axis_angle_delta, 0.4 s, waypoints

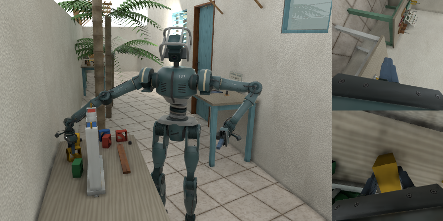R 378 -668 74, -1 0 -100, -57 -82 1, 48. L 402 346 230, 91 -24 -34, 32 -10 94, 0. Base. Camera 1895 431 865, -93 -25 -27, -26 97 0

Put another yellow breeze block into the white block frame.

right position: 0.1 0.0 1.9; rotation: 0.05 -0.93 -0.38 0.1; gripper: 3.8
left position: 0.0 0.0 0.0
base: 0.0 0.0 0.0
